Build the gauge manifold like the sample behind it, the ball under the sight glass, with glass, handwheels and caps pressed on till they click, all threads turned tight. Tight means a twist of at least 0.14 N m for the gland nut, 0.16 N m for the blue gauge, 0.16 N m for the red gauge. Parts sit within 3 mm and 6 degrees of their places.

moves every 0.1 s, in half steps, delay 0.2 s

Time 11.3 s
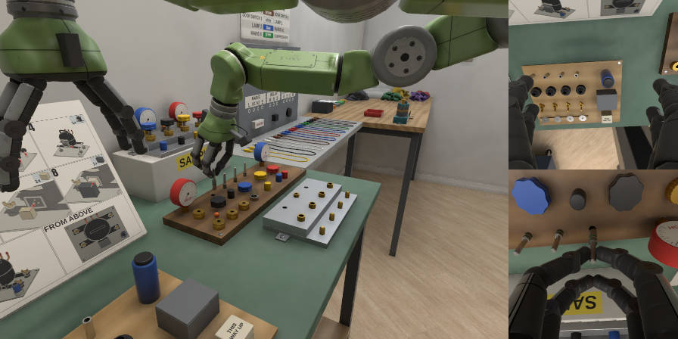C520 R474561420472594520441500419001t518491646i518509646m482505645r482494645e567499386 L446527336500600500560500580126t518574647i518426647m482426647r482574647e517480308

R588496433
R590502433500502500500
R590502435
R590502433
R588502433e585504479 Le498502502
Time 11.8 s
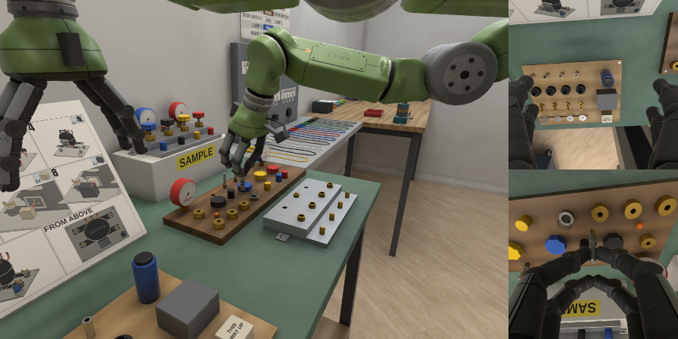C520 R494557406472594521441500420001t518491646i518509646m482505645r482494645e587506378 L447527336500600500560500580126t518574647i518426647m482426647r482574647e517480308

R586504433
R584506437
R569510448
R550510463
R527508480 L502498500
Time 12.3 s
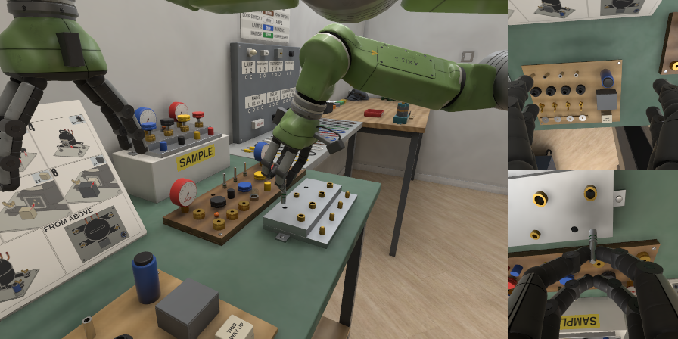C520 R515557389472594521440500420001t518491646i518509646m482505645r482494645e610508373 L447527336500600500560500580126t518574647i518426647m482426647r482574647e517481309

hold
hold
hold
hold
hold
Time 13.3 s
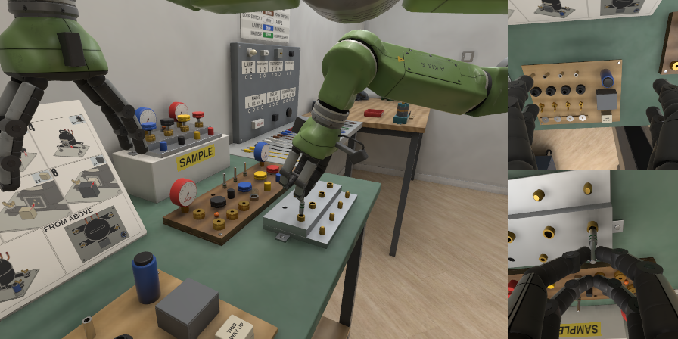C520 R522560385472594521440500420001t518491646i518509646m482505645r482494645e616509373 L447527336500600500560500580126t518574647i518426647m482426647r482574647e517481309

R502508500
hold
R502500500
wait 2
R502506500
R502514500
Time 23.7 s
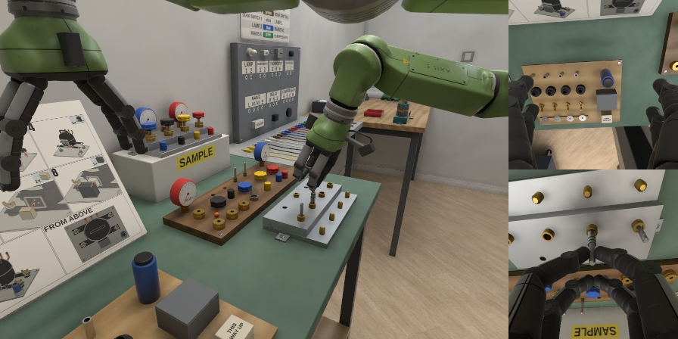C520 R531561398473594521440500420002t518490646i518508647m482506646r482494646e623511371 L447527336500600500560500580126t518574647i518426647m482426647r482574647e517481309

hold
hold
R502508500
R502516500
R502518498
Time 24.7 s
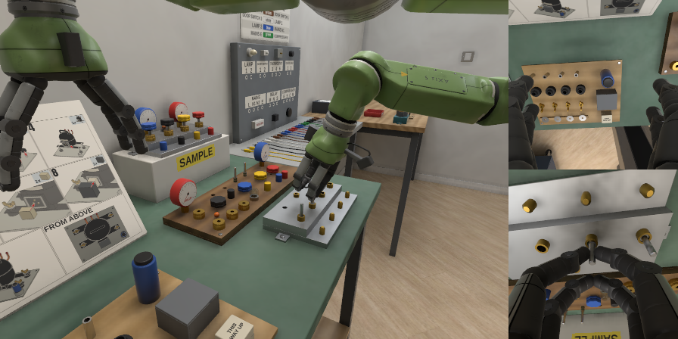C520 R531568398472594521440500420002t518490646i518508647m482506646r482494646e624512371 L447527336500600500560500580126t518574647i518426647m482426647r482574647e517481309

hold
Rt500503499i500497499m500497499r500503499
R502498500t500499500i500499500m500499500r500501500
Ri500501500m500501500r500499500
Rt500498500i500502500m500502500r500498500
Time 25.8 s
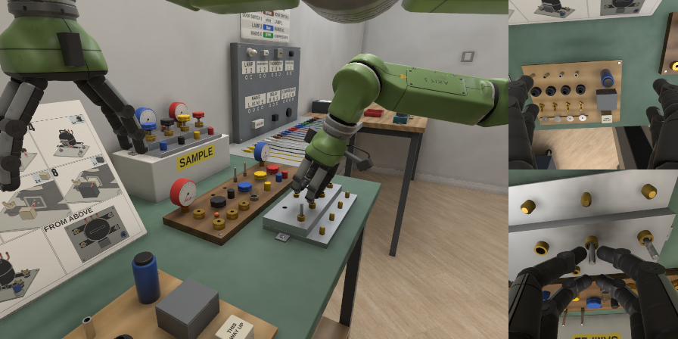C520 R531568398472594521440500420012t518485647i518513647m482511646r482489646e624512371 L447527336500600500560500580126t518574647i518426647m482426647r482574647e517481309

R502492498m500502501
R502472498
R498450502m500501500
R489432513
R476432527
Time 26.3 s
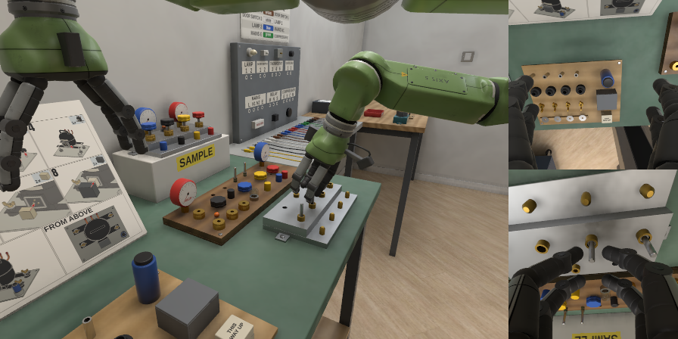C520 R531566398472594521440500420020t518482647i518518647m482518647r482483646e624512371 L447527336500600500560500580126t518574647i518426647m482426647r482574647e517481309

R453454549
R436484566
R425504576500498500500
R425514578500498500500
R425516578
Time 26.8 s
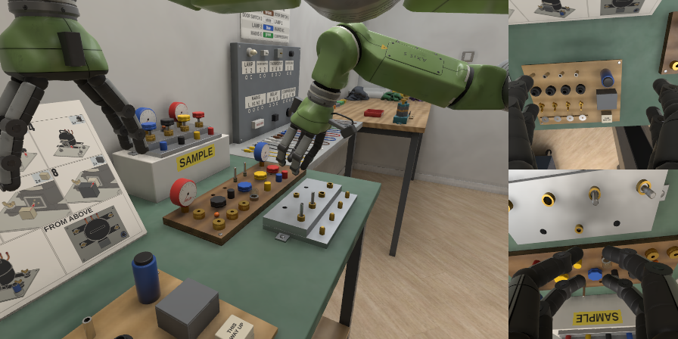C520 R522554407472594521440500420020t518482647i518518647m482518646r482482646e612510374 L447527336500600500560500580126t518574647i518426647m482426647r482574647e517481309

R427516578
R427516576
R427518576
R427518574
R432518570
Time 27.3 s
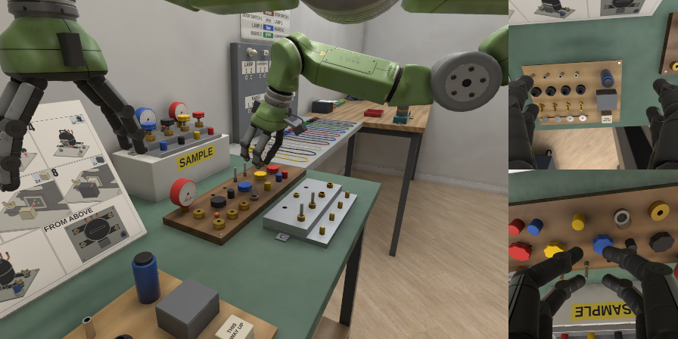C520 R502558427473594520440500420020t518482647i518518647m482518646r482482646e589508384 L447527336500600500560500580126t518574647i518426647m482426647r482574647e517481309

R446518557
R464516538
R485510517
hold
hold
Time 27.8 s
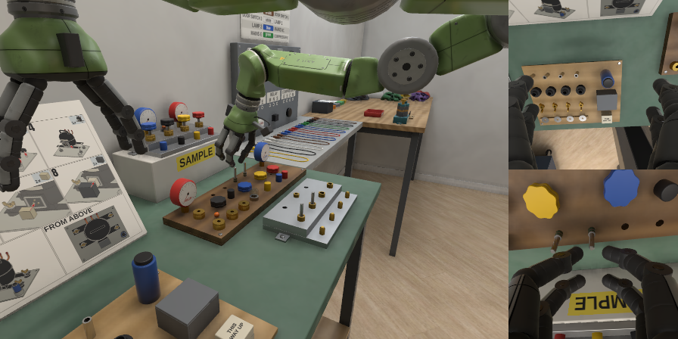C520 R486563442473594520440500420020t518482647i518518647m482518646r482482646e572502394 L446527336500600500560500580126t518574647i518426647m482426647r482574647e517481308

R502498498500498500500
hold
R502500500500500500500
R502504500
R502510498
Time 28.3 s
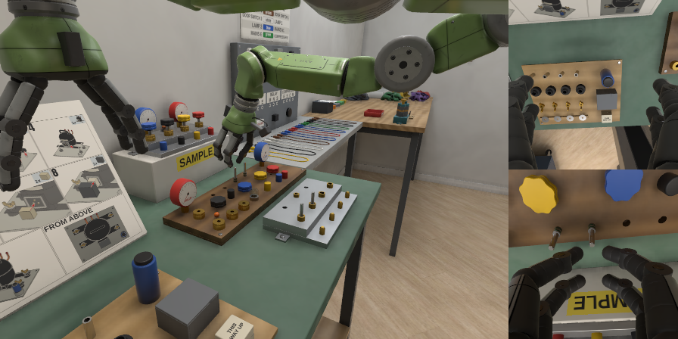C520 R485563443472594520441500419020t518482647i518518647m482518646r482482646e572502395 L447527336500600500560500580126t518574647i518426647m482426647r482574647e517481308

R504516498
R504520498
R502520498
R502520498
R502516500t500504500i500495500m500497500r500503500
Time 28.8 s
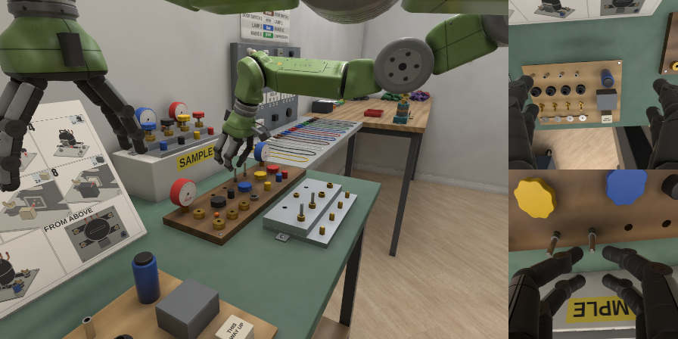C520 R485567443472594520441500419020t518482647i518518647m482518646r482482646e572503395 L447527336500600500560500580126t518574647i518426647m482426647r482574647e517481308

R502508500t500505500i500494500m500496500r500504500
R502502500t500505500i500494500m500496500r500504500
Rt500505500i500494500m500495500r500504500
Rt500505500i500494500m500496500r500504500
Rt500505500i500494500m500495500r500504500
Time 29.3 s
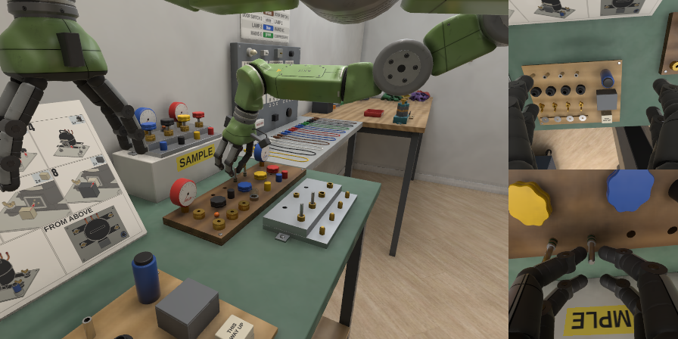C520 R485570443472594520441500419010t518487647i518513647m482515646r482486646e571503395 L446527336500600500560500580126t518574647i518426647m482426647r482574647e517481308

Rt500500499i500499499m500495500r500505500
Rt500500499m500495500r500505500
Rm500495500r500505500
Rt500502499i500496498m500499499r500501499
Rt500506497i500490496m500493496r500507496
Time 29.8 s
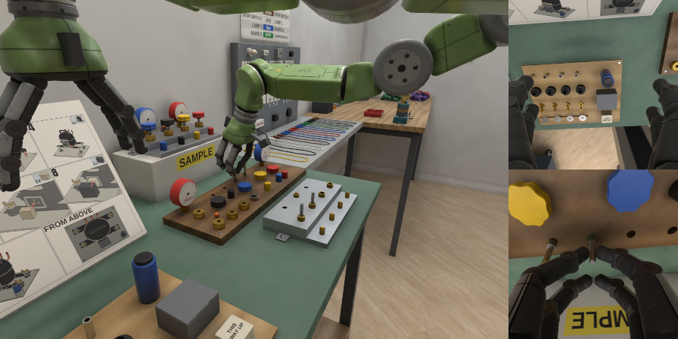C520 R485570443472594520441500419005t518489647i518510647m482508647r482492647e571503395 L447527336500600500560500580126t518574647i518426647m482426647r482574647e517481308

Rt500510496i500484493m500487493r500513493
Rt500512495i500483492m500485492r500515492
R504494500m500486493r500514493
R504482500
R504466498
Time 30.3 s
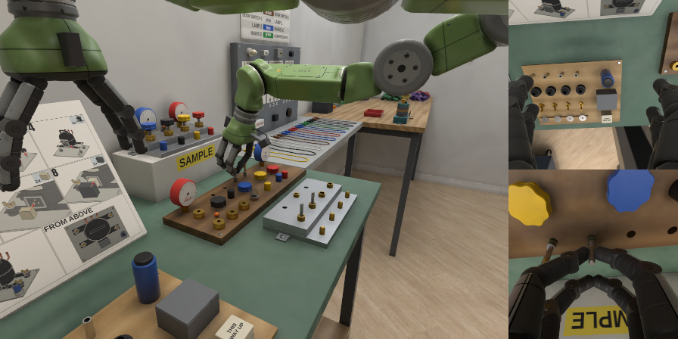C520 R485570443472594520441500419001t518490646i518508646m482505645r482494645e571503395 L447527336500600500560500580126t518574647i518426647m482426647r482574647e517481308

R512448493i500484493
R529444484
R554454467
R577470455
R591486448
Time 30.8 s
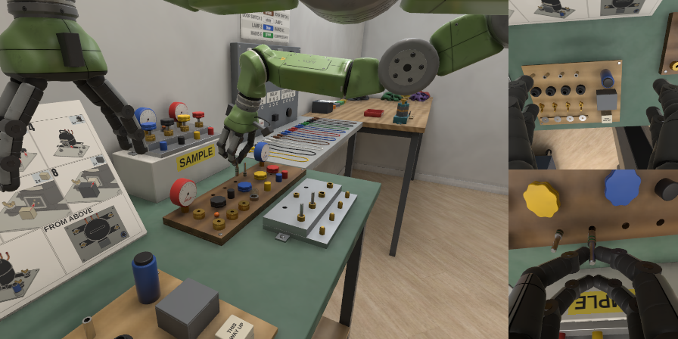C520 R488561441472594520441500419001t518491646i518508646m482505645r482494645e574503393 L446527336500600500560500580126t518574647i518426647m482426647r482574647e517481308

R596496446
R596504444
R596504444
R596504444500502498500
R596502444
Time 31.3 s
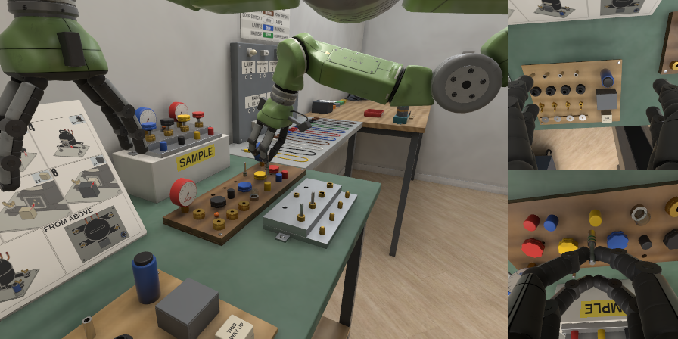C520 R509557429472594520441500419001t518490646i518508646m482505645r482494645e595510382 L447527336500600500560500580126t518574647i518426647m482426647r482574647e517480308

R594504444
R587506449
R571510458
R550510471
R525508486
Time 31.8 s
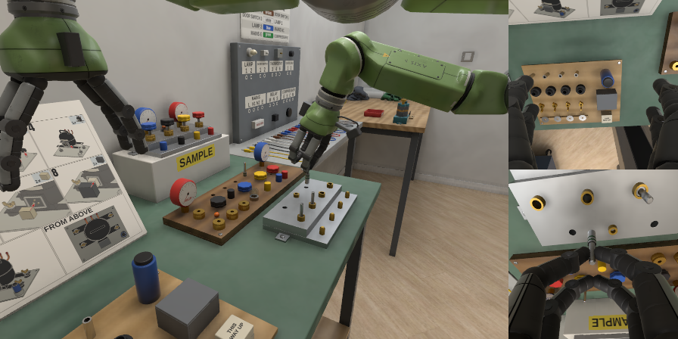C520 R532558415472594521440500420001t518490646i518508646m482505645r482494645e619512371 L447527336500600500560500580126t518574647i518426647m482426647r482574647e517481309

Re510484495
Re500484500
hold
hold
R504504498
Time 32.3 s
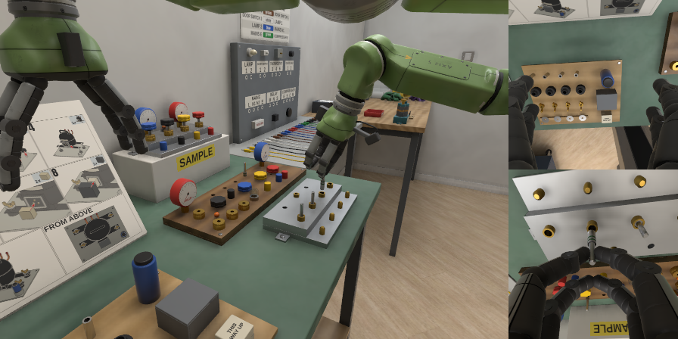C520 R539560412473594521440500420001t518490646i518508646m482505645r482494645e626510368 L446527336500600500560500580126t518574647i518426647m482426647r482574647e517480309

R504508498
R502512498
R500512498
R500508500
R502506500
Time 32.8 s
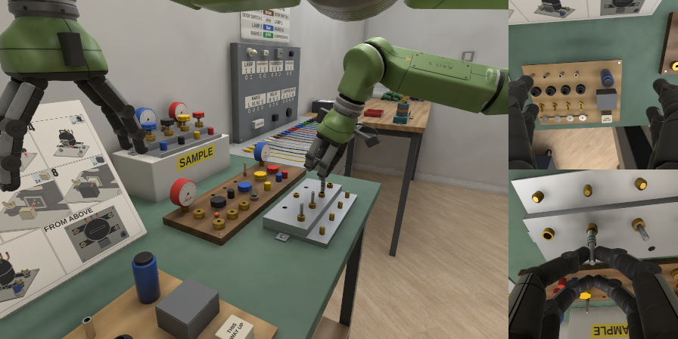C520 R539561412473594521440500420001t518490646i518508646m482505645r482494645e626510368 L447527336500600500560500580126t518574647i518426647m482426647r482574647e517480309

hold
hold
R502500498
hold
hold
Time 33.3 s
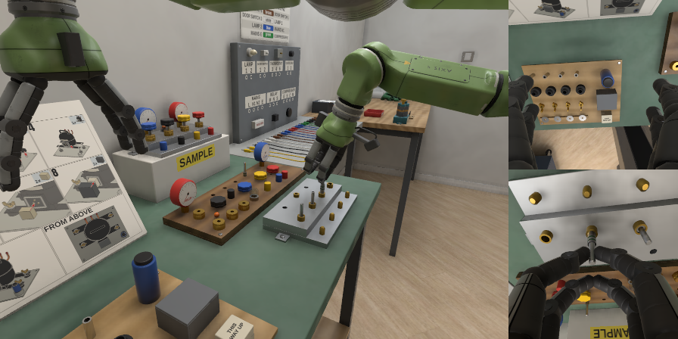C520 R539563412473594521440500420001t518490646i518508646m482505645r482494645e626510368 L447527336500600500560500580126t518574647i518426647m482426647r482574647e517480309

R502506500
R502514500
R502518500
R502518498
R502518498500500502500
R502516500
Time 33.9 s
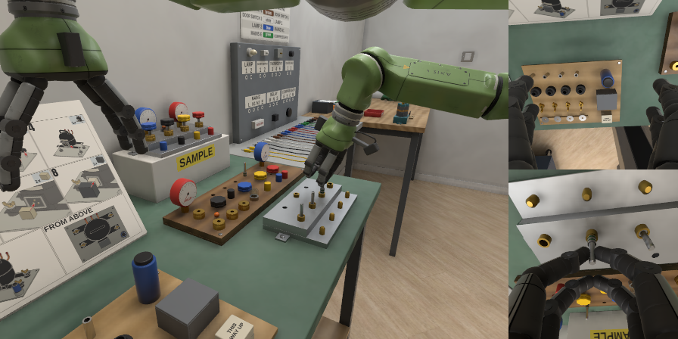C520 R539566412473594521440500420001t518490646i518508646m482505645r482494645e626511368 L447527336500600500560500580126t518574647i518426647m482426647r482574647e517480309

R502510500
hold
hold
hold
hold
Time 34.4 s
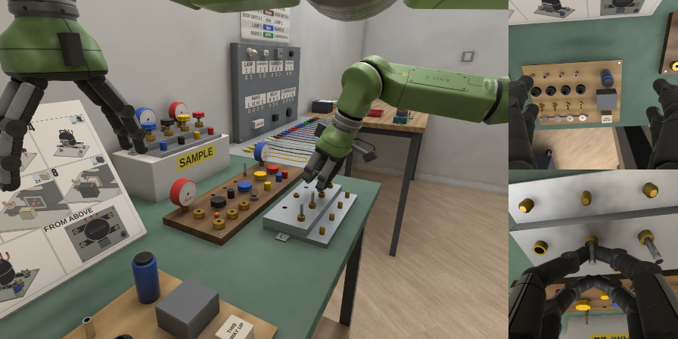C520 R539569412472594521440500420001t518490646i518508646m482505645r482494645e627511367 L447527336500600500560500580126t518574647i518426647m482426647r482574647e517480309

hold
R502502498
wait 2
Rt500508496i500488495m500490495r500510495
R502500500t500503499i500496499m500496499r500504499
Rt500499500i500501500m500501500r500499500
Rt500499500i500501500m500501500r500499500
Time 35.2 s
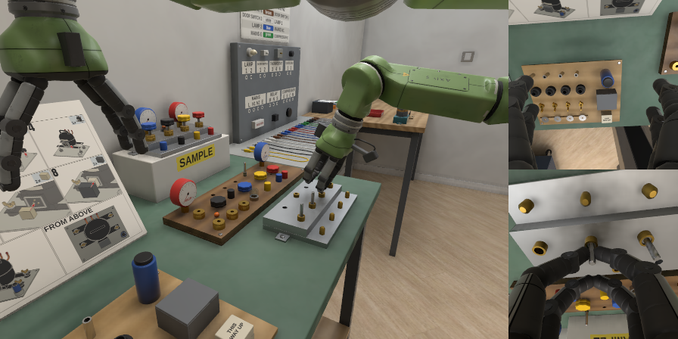C520 R539569411472594521440500420001t518490646i518508646m482505645r482494645e627511367 L447527336500600500560500580126t518574647i518426647m482426647r482574647e517480309

Rt500498500i500502500m500502500r500498500
Rt500498500i500502500m500502500r500498500
Rt500494500i500507500m500507500r500493500
Ri500507499m500509500r500492500
R502498498i500506500m500508501r500493501
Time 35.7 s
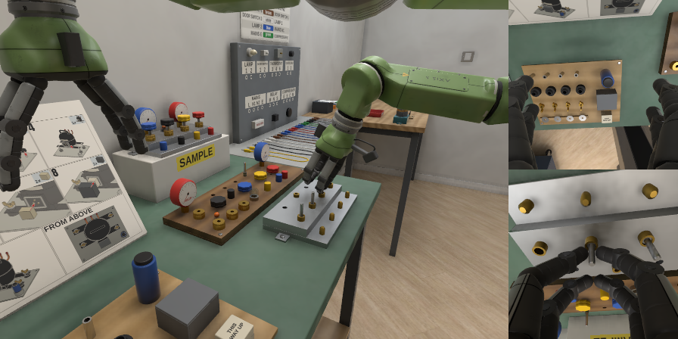C520 R539569412472594521440500420008t518487646i518511647m482509646r482491646e627511367 L447527336500600500560500580126t518574647i518426647m482426647r482574647e517480309

Rr500495501
R502488500
R502468500
R498446504m500501500
R487430511
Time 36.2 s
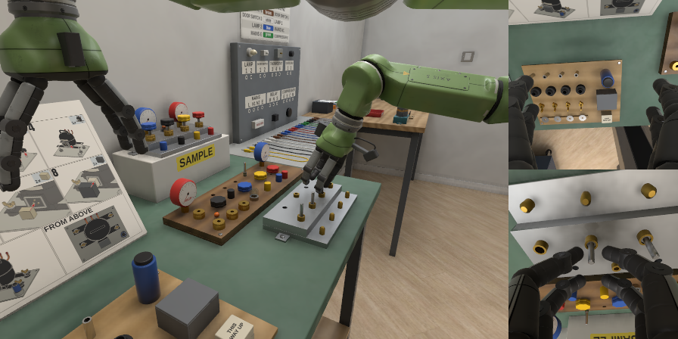C520 R539567411472594521440500420019t518482646i518518647m482517647r482483646e627511367 L447527336500600500560500580126t518574647i518426647m482426647r482574647e517480309

R468436528
R447460549
R430488566
R423506571
R421512571
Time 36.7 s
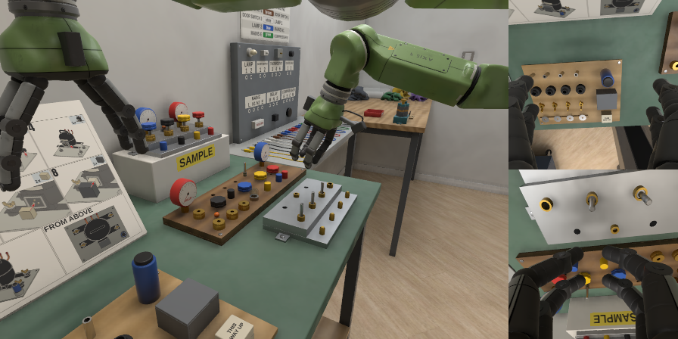C520 R531555419472594520440500420019t518482646i518518647m482518647r482483646e618510371 L447527336500600500560500580126t518574647i518426647m482426647r482574647e517480309

R423514571
R423516573
R423516571
R424516569
R426516570
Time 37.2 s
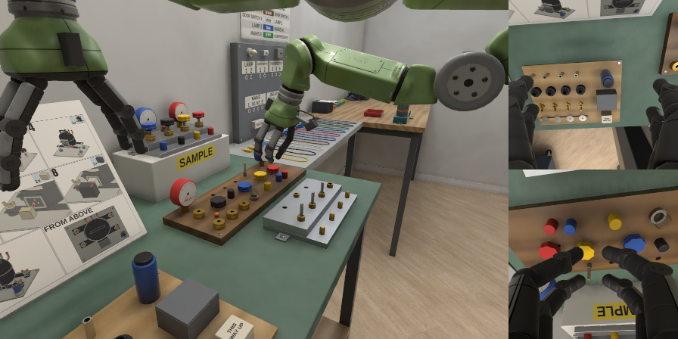C520 R510558437473594520440500420019t518482646i518518647m482518647r482483646e595509384 L447527336500600500560500580126t518574647i518426647m482426647r482574647e517480308

R432518562502498502500
R447518549
R468516530
R489508513
R500502502500500500500
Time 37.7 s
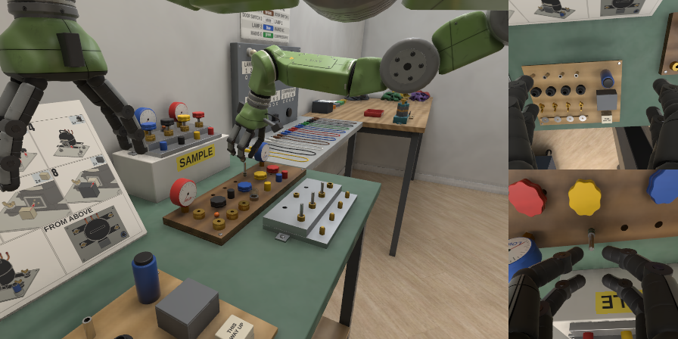C520 R493563453472594520441500419019t518482646i518518647m482518647r482483646e576503397 L446527336500600500560500580126t518574647i518426647m482426647r482574647e517480308

hold
hold
R502514498
R502526498
R504532498
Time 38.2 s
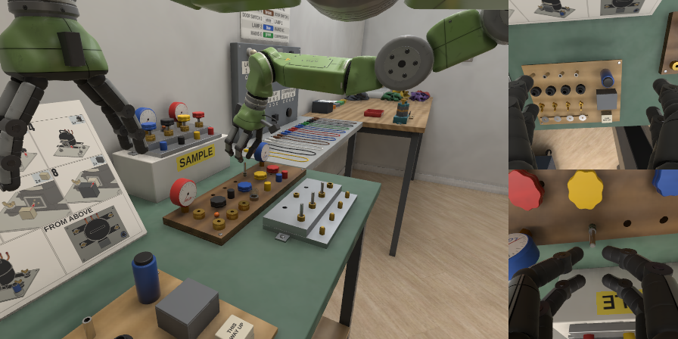C520 R492564454472594520441500419019t518482646i518518647m482518647r482483646e574502399 L447527336500600500560500580126t518574647i518426647m482426647r482574647e517480308

R504526498t500502500i500497500m500497500r500503500
R504516498t500504500i500495500m500495500r500505500
R502506498t500504500i500495500m500495500
Rt500504500i500495500m500495500r500505500
Rt500504500i500495500m500495500r500505500
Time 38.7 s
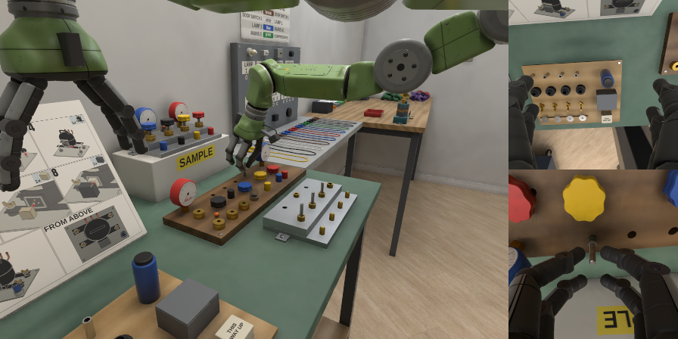C520 R492570453473594520441500419013t518485646i518515647m482515647r482486647e574503399 L447527336500600500560500580126t518574647i518426647m482426647r482574647e517480308

Rt500504500i500495500m500495500r500505500
Rt500504500i500494500m500495500r500505500
Rt500499500i500499500m500495500r500505500
Rt500502499i500496498m500497499r500503499
Rt500507497i500490495m500492496r500508496
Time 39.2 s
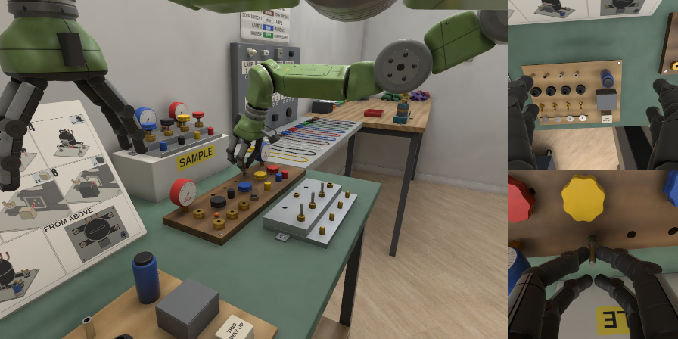C520 R492570453472594520441500419004t518489647i518510648m482508647r482492647e574503399 L447527336500600500560500580126t518574647i518426647m482426647r482574647e517480308

Rt500512495i500484492m500486492r500513492
Rt500512495i500483492m500485492r500515492
Rt500512495
hold
hold
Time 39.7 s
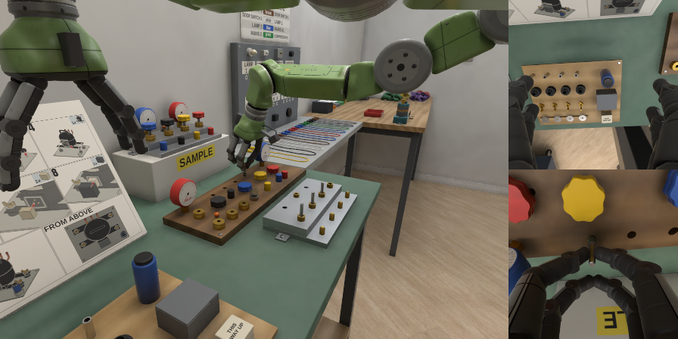C520 R492570453472594520441500419001t518490646i518508646m482506646r482495645e574503399 L447527336500600500560500580126t518574647i518426647m482426647r482574647e517480308

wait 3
R502482500
R504466498
R512448495
R527444486
R550450475
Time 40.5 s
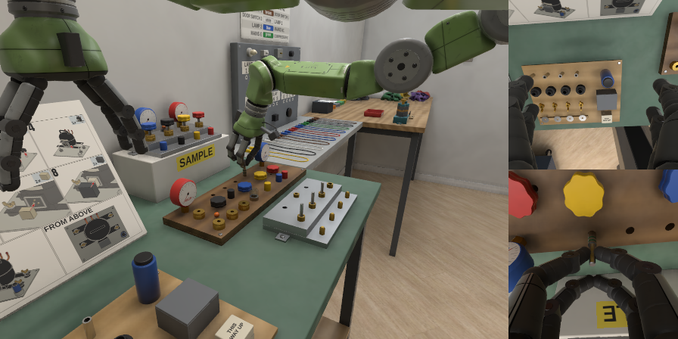C520 R492567453472594520441500419001t518491646i518508646m482505646r482495645e575503399 L446527336500600500560500580126t518574647i518426647m482426647r482574647e517480308

R577468461
R593486452
R597496450
R599502450500502500500
R599502450
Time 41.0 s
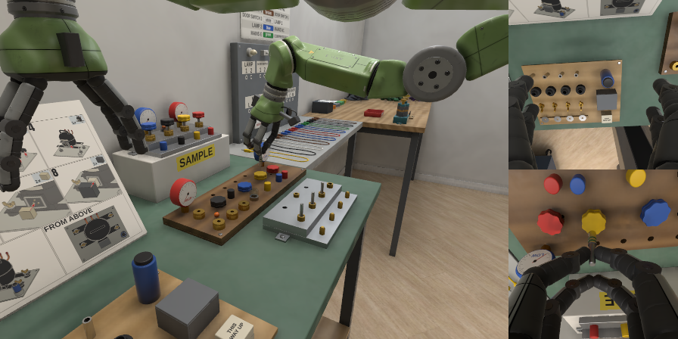C520 R506557446472594520441500419001t518491646i518508646m482505646r482495645e588507391 L447527336500600500560500580126t518574647i518426647m482426647r482574647e517480308

R599502450
R597502450
R597504450
R593506452
R577510461
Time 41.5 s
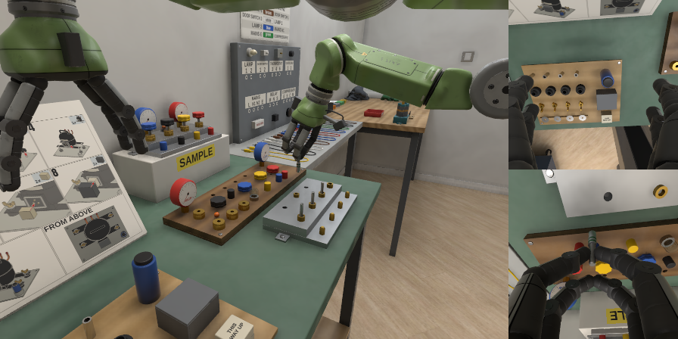C520 R531557434472594521440500420001t518491646i518508646m482505646r482495645e610511376 L447527336500600500560500580126t518574647i518426647m482426647r482574647e517480308

R556512471
R529508484
hold
hold
R502500500
